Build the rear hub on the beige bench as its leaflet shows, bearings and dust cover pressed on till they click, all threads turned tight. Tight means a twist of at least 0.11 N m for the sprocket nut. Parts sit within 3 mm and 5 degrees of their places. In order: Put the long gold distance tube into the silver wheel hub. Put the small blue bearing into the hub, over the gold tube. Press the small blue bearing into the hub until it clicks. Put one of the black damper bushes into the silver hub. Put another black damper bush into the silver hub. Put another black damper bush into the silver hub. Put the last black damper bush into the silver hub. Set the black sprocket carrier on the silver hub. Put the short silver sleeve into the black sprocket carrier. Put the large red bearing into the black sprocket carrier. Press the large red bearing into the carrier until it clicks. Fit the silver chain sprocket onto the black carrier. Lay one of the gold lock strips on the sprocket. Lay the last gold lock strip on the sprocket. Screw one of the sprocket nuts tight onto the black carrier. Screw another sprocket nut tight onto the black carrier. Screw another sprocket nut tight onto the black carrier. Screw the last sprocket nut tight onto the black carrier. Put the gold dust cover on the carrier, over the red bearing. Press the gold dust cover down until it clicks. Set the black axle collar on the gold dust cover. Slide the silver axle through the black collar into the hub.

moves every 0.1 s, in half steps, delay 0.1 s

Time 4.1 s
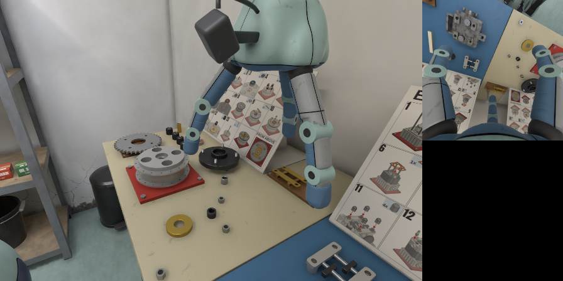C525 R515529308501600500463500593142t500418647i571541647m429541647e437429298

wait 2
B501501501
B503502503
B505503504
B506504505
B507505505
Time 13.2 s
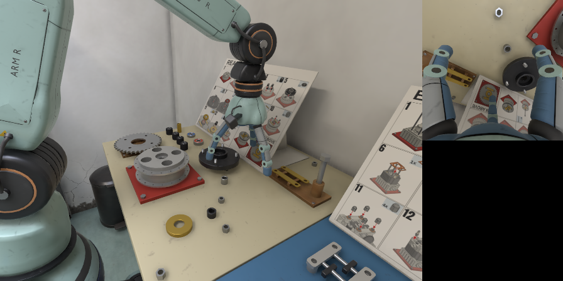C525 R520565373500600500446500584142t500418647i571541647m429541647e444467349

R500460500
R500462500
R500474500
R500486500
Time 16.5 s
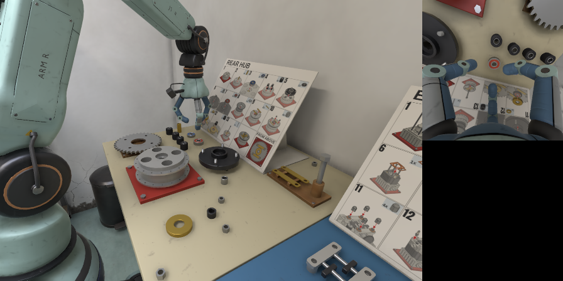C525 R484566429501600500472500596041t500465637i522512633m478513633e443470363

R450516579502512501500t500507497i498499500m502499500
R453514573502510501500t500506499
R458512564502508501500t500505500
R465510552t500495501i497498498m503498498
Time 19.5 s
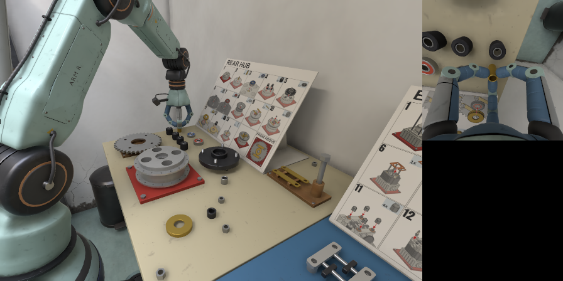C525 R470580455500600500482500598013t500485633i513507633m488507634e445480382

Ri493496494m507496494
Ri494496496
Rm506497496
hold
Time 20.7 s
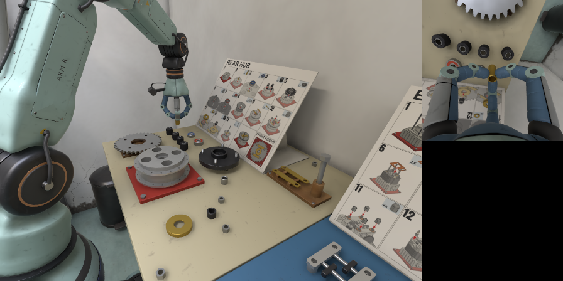C525 R470567441501600501482500598012t500485632i512506632m489506632e440470364

R499480388
R500484387
R500486387
R500486387
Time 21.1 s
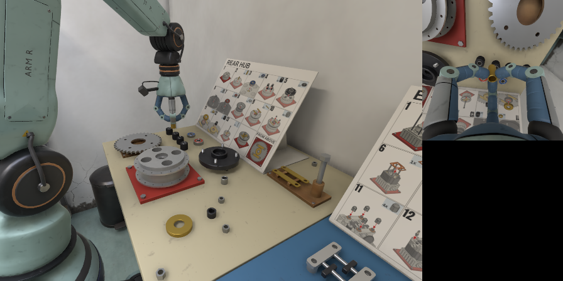C525 R470563417501600501482499598012t500485632i512506632m489506632e432464344

R502486388
R501488389
R500492397
R501496411
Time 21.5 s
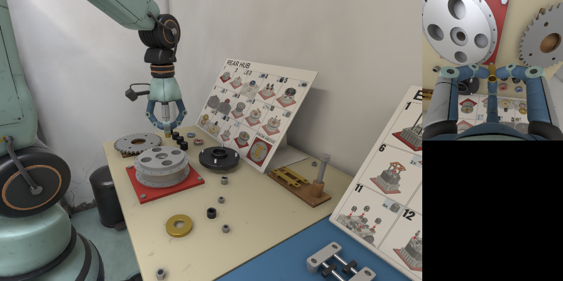C525 R470560393501600501482499598012t500485632i512506632m489506632e419462329

R500502426
R502508452
R503510476
R501508490
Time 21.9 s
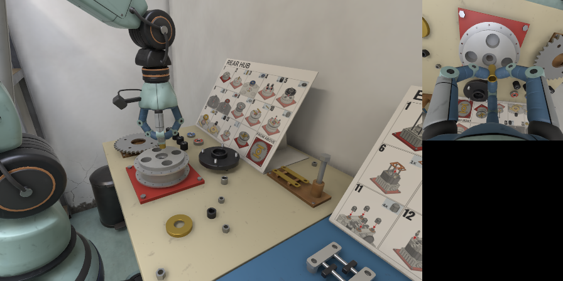C525 R470561379501600501482499598012t500485632i512506632m489506632e411463326

Ri494496496m505496497
hold
hold
hold
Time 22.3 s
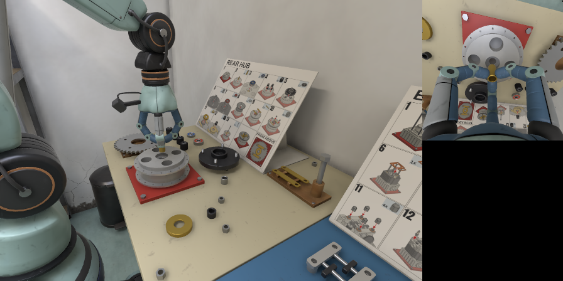C525 R470562378501600500482500598012t500485632i512506632m488506632e411463326

R498502499
R497504497502500504500
R497508497500500506500
R498510499
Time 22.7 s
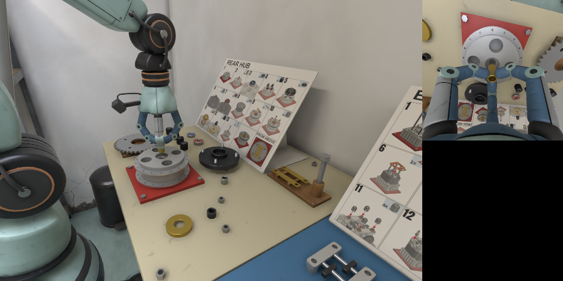C525 R469563378498600500482499598012t500485632i512506632m488506632e411463327

R500510500
R500510500
R500512500
R500512500
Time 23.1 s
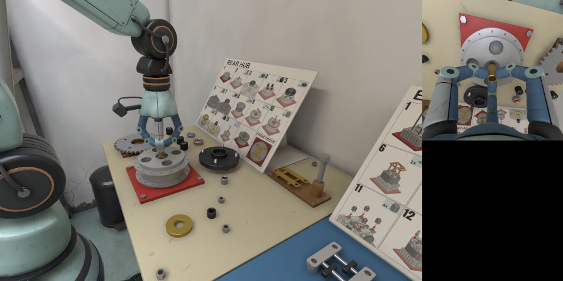C525 R469565378498600500482500598012t500485632i512506632m488506632e412462328

R500510500
R500510500
R500510500
R500508500
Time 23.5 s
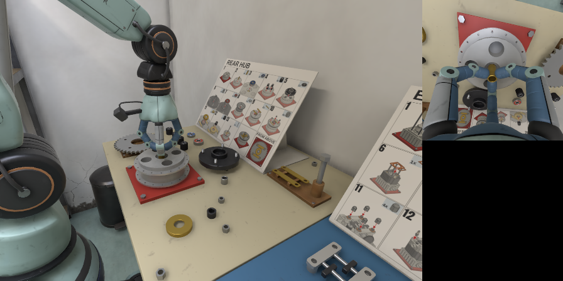C525 R469567378498600500482500598012t500485632i512506632m488506632e413462329

R500506500
R500506500
R500508500
R500510500
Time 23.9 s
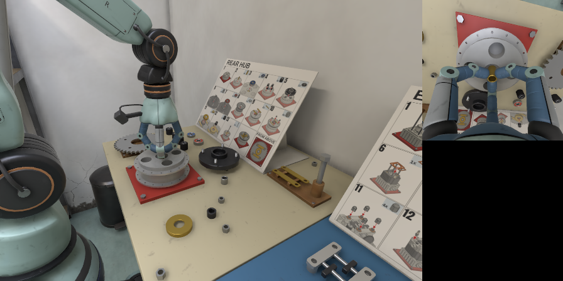C525 R469569378498600500482500598012t500485632i512506632m488506632e414462329

R500510500
R500510500
R500510500
hold
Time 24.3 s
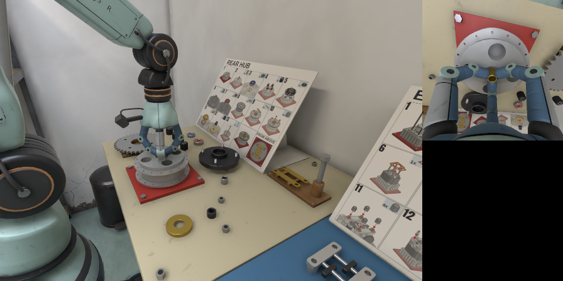C525 R469571378498600500482499598011t500485632i512506632m489505631e415462330

R500500500
hold
hold
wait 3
R498500499t500503499i496497498m504498498
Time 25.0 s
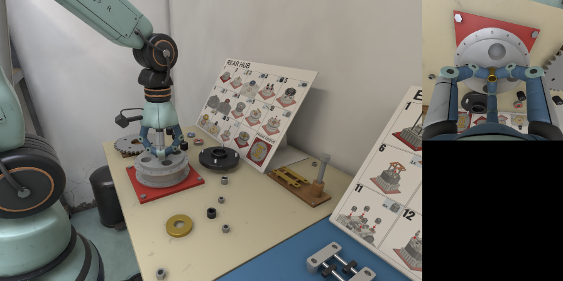C525 R469571378498600500482500598012t500485632i512506632m489505632e415462330

Rt500501500i499499500m501499500
Rt500498500i501501500m499501500
Rt500496500i503502500m497502500
Rt500496499i503502499
